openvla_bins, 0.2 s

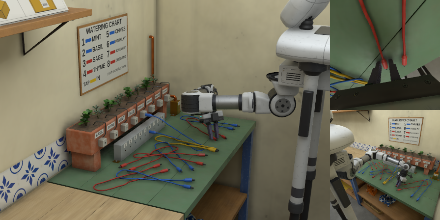R 239 130 2433, 14 99 0, 90 -13 41, 21. Base. Camera 928, 1 -95 -33

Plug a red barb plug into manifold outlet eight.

128 128 128 128 130 128 1 128 128 128
